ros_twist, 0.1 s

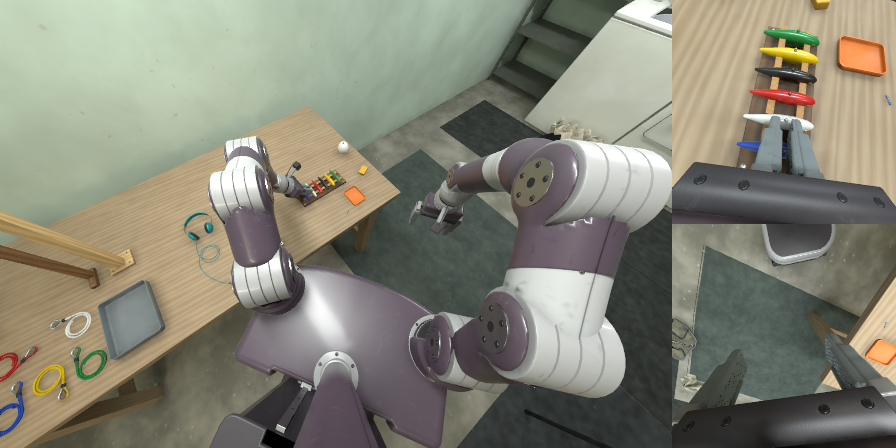R 397 -141 243, 0 0 -100, 0 100 0, 94. L 515 338 47, 53 -36 -76, -56 -83 0, 12. Camera 3 23 860, 43 15 -89, 34 -94 0

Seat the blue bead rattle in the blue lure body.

right_twist: {linear: {x: 0.000, y: 0.000, z: 0.000}, angular: {x: 0.00, y: 0.00, z: 0.00}}
right_gripper: {position: 0.094}
left_twist: {linear: {x: 0.000, y: 0.000, z: 0.000}, angular: {x: 0.00, y: 0.00, z: 0.00}}
left_gripper: {position: 0.018}
